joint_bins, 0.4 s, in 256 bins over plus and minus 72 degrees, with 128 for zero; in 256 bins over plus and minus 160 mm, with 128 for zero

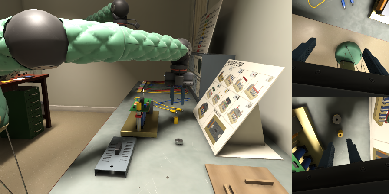R joints 102 11 -100 65 -76 87 -35, 941 64 897, -1 0 -100, 100 -5 -1, 30. L joints 132 56 -111 110 116 -96 51, 672 309 1091, 0 1 -100, 0 -100 -1, 110. Torso joints 474. Camera 841 -710 1107, -4 97 -24, 100 4 1

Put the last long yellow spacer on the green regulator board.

126 128 127 128 127 127 128 69 128 128 128 128 128 128 128 254 128
